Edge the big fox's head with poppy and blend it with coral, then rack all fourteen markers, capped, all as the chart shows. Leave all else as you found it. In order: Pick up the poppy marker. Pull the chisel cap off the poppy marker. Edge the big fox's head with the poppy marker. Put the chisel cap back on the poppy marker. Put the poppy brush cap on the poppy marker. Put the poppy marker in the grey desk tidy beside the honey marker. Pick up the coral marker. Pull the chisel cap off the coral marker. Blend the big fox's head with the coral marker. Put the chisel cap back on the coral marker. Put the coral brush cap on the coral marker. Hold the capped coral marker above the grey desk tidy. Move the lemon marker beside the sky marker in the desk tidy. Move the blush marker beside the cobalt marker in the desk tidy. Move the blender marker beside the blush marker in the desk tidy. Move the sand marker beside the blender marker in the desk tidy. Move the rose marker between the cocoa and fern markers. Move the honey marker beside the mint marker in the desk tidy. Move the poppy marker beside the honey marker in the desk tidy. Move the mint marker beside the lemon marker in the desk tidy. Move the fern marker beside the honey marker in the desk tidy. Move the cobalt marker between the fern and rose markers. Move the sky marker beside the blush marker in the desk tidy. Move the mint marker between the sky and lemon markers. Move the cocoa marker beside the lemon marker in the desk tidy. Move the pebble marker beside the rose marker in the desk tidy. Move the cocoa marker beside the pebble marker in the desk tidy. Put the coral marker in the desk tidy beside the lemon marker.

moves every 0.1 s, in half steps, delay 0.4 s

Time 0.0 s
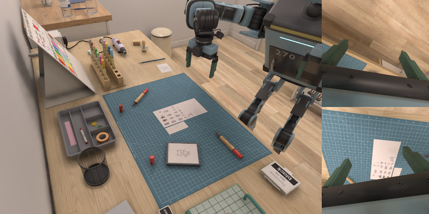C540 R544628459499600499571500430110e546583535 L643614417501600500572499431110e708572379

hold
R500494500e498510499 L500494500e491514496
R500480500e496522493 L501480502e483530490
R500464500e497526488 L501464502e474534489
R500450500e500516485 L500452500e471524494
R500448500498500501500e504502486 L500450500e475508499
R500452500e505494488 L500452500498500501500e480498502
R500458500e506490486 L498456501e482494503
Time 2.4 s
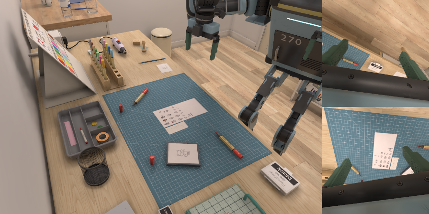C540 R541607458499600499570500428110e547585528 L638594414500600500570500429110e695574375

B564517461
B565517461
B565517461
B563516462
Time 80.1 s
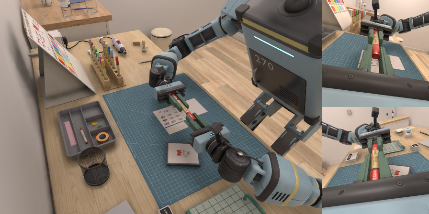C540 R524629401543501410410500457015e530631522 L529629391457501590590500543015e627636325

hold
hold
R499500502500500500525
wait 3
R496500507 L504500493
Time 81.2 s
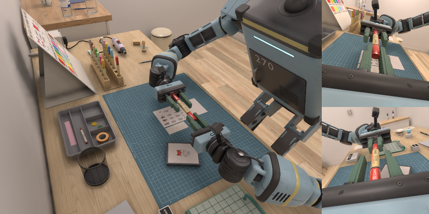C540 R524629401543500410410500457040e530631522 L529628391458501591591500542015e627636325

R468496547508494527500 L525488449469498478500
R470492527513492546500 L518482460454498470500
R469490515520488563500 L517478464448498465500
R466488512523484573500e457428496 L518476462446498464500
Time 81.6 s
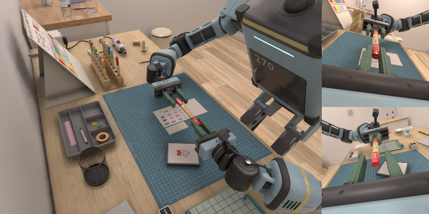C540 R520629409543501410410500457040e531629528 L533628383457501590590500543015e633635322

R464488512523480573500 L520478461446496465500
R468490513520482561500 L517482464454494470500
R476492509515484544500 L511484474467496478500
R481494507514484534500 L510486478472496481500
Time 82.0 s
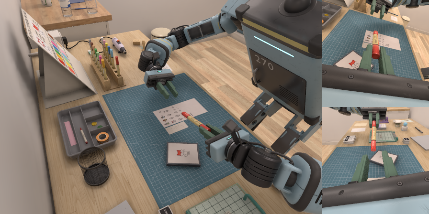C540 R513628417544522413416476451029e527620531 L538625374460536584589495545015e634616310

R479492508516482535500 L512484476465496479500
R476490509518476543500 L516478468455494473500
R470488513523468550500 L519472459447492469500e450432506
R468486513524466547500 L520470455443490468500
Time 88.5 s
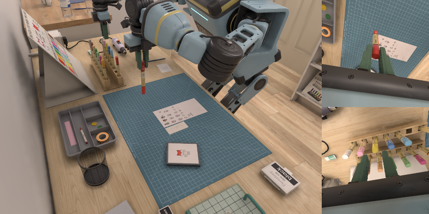C540 R435619524499600500545500410029e469580591 L487610438501600500585500552015e543575389

R500512500
R500526500
R500538500
R498540501
R500540500
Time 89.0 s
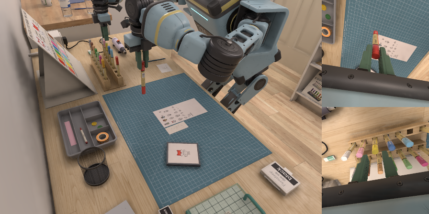C540 R435620524499600500544500410029e469581591 L487610438501600500585500552015e543575389

R500532500
R500518500
hold
hold
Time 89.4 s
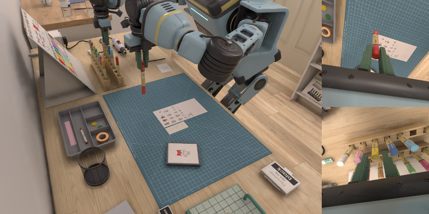C540 R434627524499600500544500410029e469585592 L487610438501600500585500552015e543575389

R500500500500500500471
hold
hold
hold
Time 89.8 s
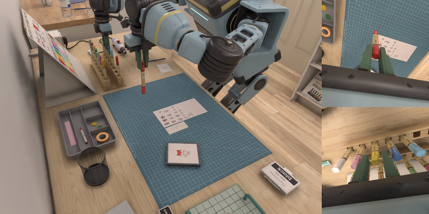C540 R434631524499600500544500410029e469587592 L487610438501600500585500552015e543575389

R500496500
R500476500
R499454498
R501438498e499466496
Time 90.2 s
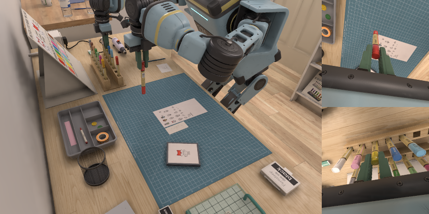C540 R434631524499600500544500410015e469587592 L487610438501600500585500552015e543575389

R499436498e498462492
R485452492
R475474478
R482490451
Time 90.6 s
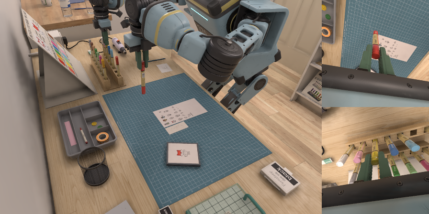C540 R434625524499600500544500410014e469585592 L487610438501600500585500552015e543575389

R497498426
R522500408
R543500402
R558504419e504496447
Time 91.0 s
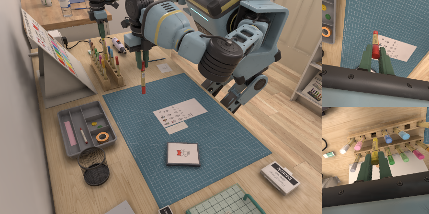C540 R431616521499600500544500410014e468579587 L487610438501600499585500552015e543575389

R565506442
R554504478
R540506501
R521504508
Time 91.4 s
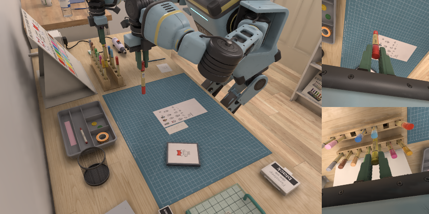C540 R437616501499600500544500410014e468578571 L487610438501600500585500552015e543575389

hold
hold
hold
hold
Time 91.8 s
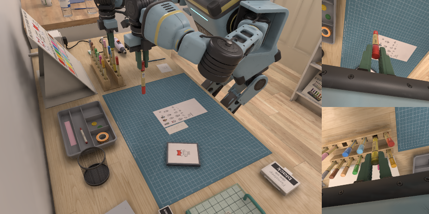C540 R447617497499600500544500410014e468579569 L487610438500600500585500552015e543576389

R500506500
R500512500
R500518500
R500524500
R500542500
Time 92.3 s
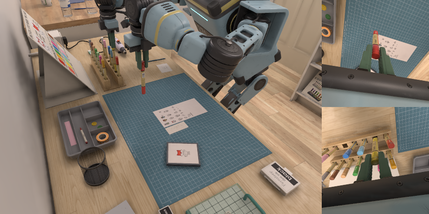C540 R448617497499600500544500410014e468579570 L487610438500600500585500552015e543576389

R498556501
R500552500
R500536500
R500518500
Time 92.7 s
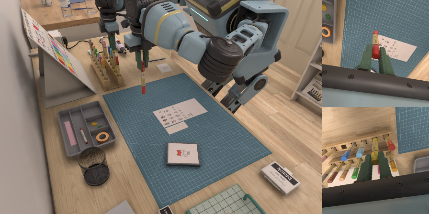C540 R448621497499600500544500410014e468581570 L487610438501600500585500552015e543576389

hold
R500502500
hold
R500502500500500500514
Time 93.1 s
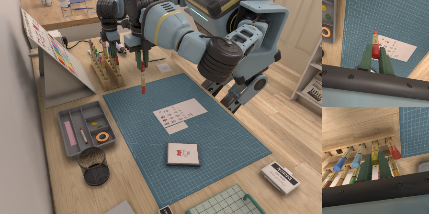C540 R448631497499600500544500410014e468587571 L487610438501600500585500552015e543576389

hold
hold
hold
R500494500
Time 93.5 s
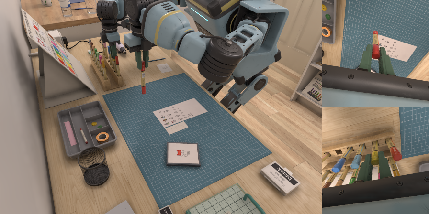C540 R448631497499600500544500410017e468587571 L487610438500600500585500552015e543576389

R500470500
R501446502e499466496
R495448512
R485468529
R472486556
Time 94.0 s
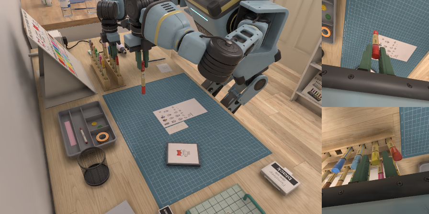C540 R448631497499600500544500410028e468587571 L487610438501600500585500552015e543576389

R460494578
R453500590
R454500592e506500571
R455498590e506492565
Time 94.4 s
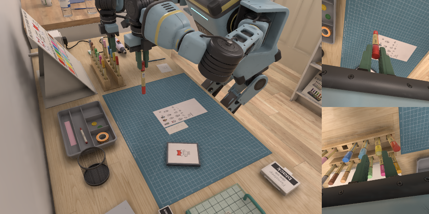C540 R446622500499600500544500410028e468582573 L487610438501600500585500552015e543575389

R458500585
R469508565
R481516541
R491534519
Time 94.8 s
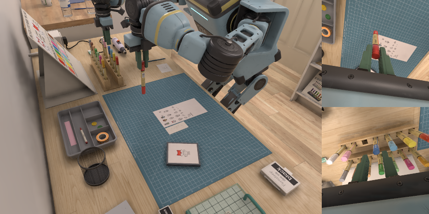C540 R437621518499600499544500410028e468582587 L487610438500600500585500552015e543575389

R495546504
R500542500
R500526500
R500512500
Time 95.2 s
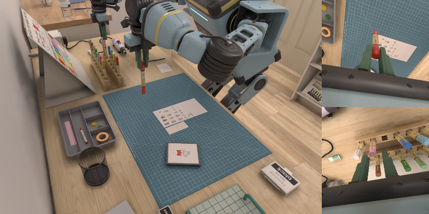C540 R430623532499600499544500410028e470583597 L487610438500600500585500552015e543575389

hold
hold
hold
R500500500500500500471
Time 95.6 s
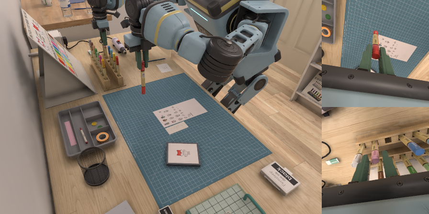C540 R430631533499600500544500410028e470587598 L487610438501600500585500552015e543576389

hold
hold
hold
R500488500
R500464500
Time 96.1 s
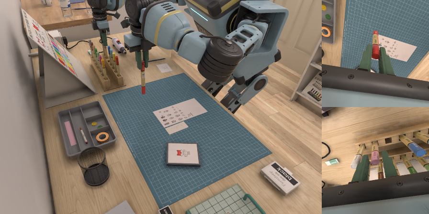C540 R430631533499600500544500410022e470587598 L487610438501600500585500552015e543576389

R500444500
R500434500
R505444490e496466487
R513468473
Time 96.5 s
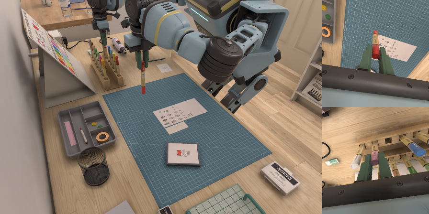C540 R430630533499600500544500410015e470587598 L487610438501600500585500552015e543576389

R520488461
R521500458
R518504468
R508504485
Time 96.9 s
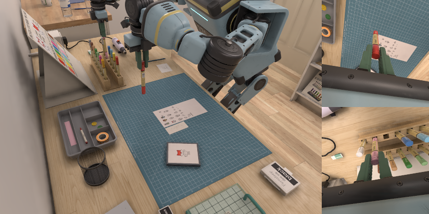C540 R430618532499600499544500410014e470581597 L487610438501600500585500552015e543575389

hold
hold
hold
R500506500
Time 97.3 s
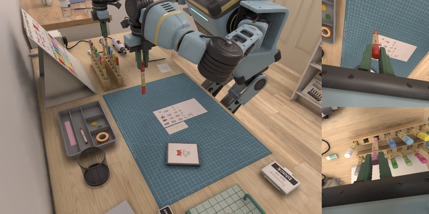C540 R434617524499600500544500410014e469580591 L487610438501600500585500552015e543575389

R498512499
R498518499
R500522500
R501542502
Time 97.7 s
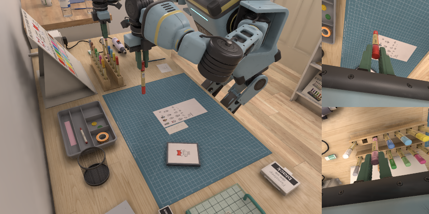C540 R434617524499600500544500410014e469580591 L487610438501600500585500552015e543575389

R501558502
R500552500
R499534498
R499518498
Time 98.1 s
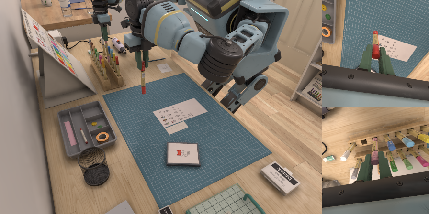C540 R434622524499600500544500410014e469582591 L487610438501600500585500552015e543575389

hold
hold
hold
R500502500500500500514
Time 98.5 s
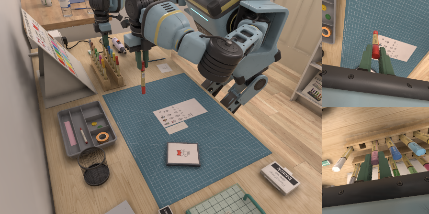C540 R434631524499600500544500410014e469587592 L487610438501600500585500552015e543575389

hold
hold
hold
R501484502
R501456502e497472497
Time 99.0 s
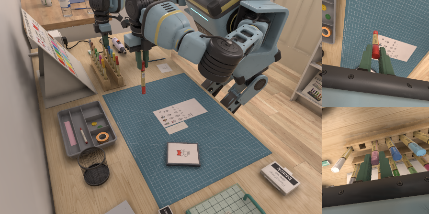C540 R434631524499600500544500410024e469587592 L487610438500600500585500552015e543575389

R496444507
R490456522
R478478548
R463490573
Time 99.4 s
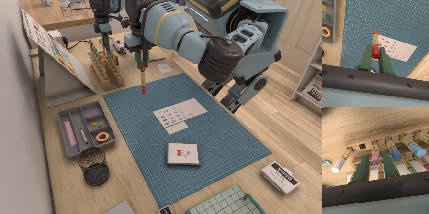C540 R434631524499600500544500410028e469587592 L487610438501600500585500552015e543575389

R461502576
R471510558
R485524534
R494542514
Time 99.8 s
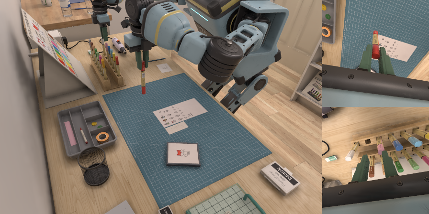C540 R432621529499600500544500410028e469582595 L487610438500600500585500552015e543576389

R499546502e504516507
R500536500e500508500
R500520500
hold
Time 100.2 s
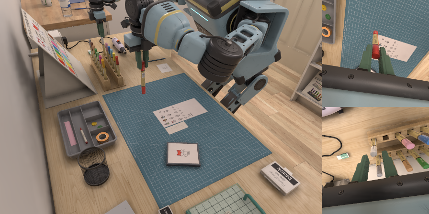C540 R426624542499600499544500410028e471584602 L487610438500600500585500552015e543576389

hold
hold
hold
R500500500500500500471
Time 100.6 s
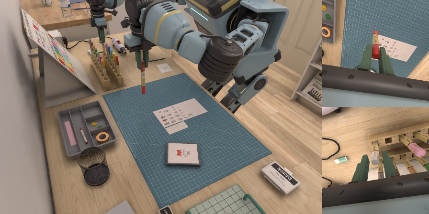C540 R425631542499600500544500410028e472586603 L487610438501600500585500552015e543575389

hold
hold
hold
R500496500
R500476500
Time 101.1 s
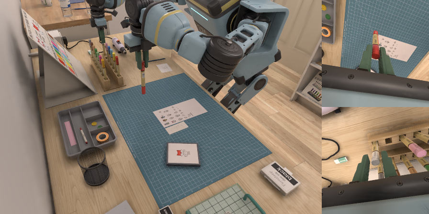C540 R425631542499600500544500410019e472586603 L487610438501600500585500552015e543575389

R499454498
R500440500
R501436498
R510454483
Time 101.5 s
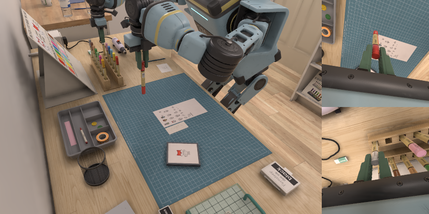C540 R425631542499600500544500410015e472586603 L487610438501600500585500552015e543575389

R517478466
R521496458
R520504461
R514506475
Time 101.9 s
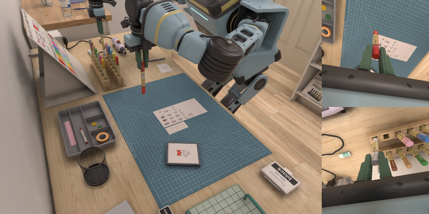C540 R426618542499600499544500410014e471581602 L487610438501600500585500552015e543575389

hold
hold
hold
R498506501e501494502
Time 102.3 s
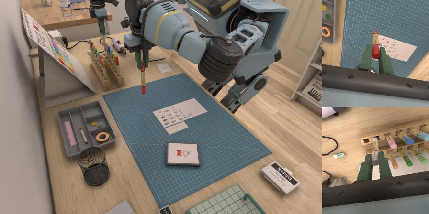C540 R430617533499600500544500410014e470581597 L487610438501600500585500552015e543575389

R498512499502498499500
R498516499
R500524500500500500500
R501542502
R501556502
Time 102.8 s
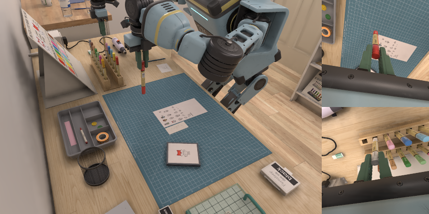C540 R430618533499600500544500410014e470580597 L487610438500600500585500552015e543575389

R500552500
R499534498
R500518500
R500506500
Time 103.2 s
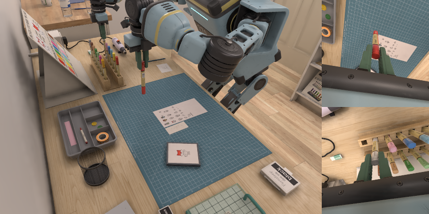C540 R430624533499600500545501411014e470583597 L487610438501600500585500552015e543575389

hold
hold
R500504500500500500514
hold
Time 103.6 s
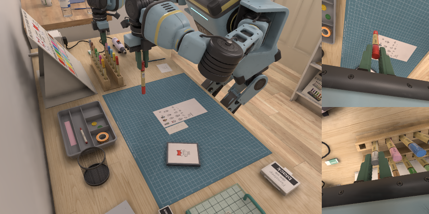C540 R430631533499600500545501411014e470587598 L487610438501600500585500552015e543575389

hold
hold
R500482500
R500454500
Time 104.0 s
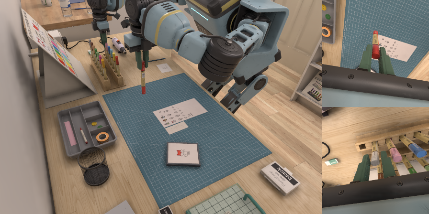C540 R430632533499600500545500411029e470587598 L487610438501600500585500552015e543575389

R496444493
R488456479
R473476458
R458490435
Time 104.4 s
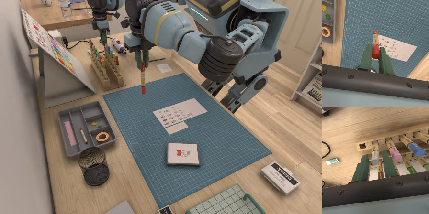C540 R430630533499600500545501411028e470587598 L487610438501600500585500552015e543575389

R457500431e491484411
R468510445e497488430
R480524468
R492542488
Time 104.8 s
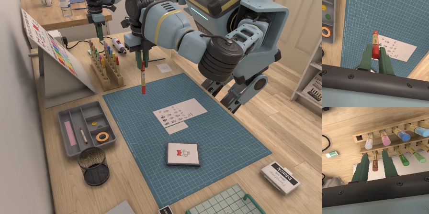C540 R426621527499600500545500411028e469582591 L487610438500600499585500552015e543575389

R498546499
R500534500
R500518500
hold
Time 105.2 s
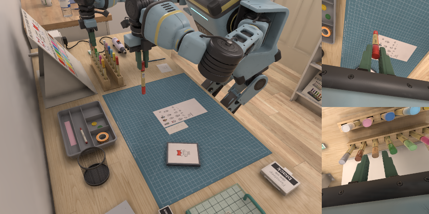C540 R420625517499600500545501411028e468581576 L487610438501600500585500552015e543575389

R501502502
hold
hold
R500500500500500500471
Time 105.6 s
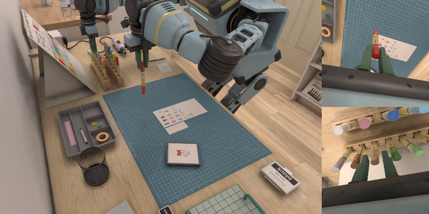C540 R419631517499600500545501411028e468584577 L487610438500600500585500552015e543575389

hold
hold
hold
hold
hold
